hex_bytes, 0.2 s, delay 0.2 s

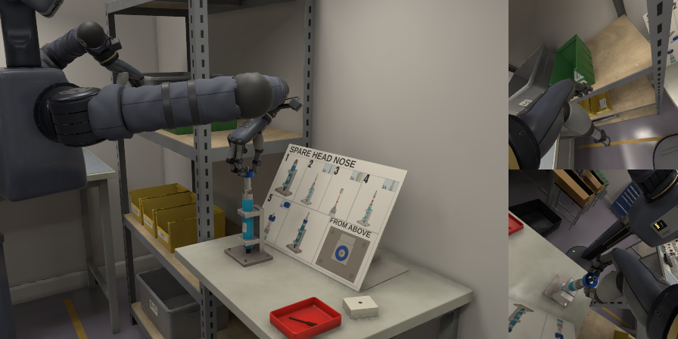R -19 292 1148, 0 100 0, -80 0 -60, 26, tips 15 25 124, 24 66 126, 6 67 125, -10 43 56, -22 41 51. L -362 144 1372, 0 100 0, -71 0 -71, 96, tips 15 12 123, 21 -106 124, 4 -106 125, -13 -107 122, -28 -104 102. Base. Camera 532, 0 25 97, 100 1 0

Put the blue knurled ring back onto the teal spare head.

8037FD87E80E8126CAE1E800800800800800800800800800800800800800800800800800800800800800000800800800800800800800800800800800800800800800800800800
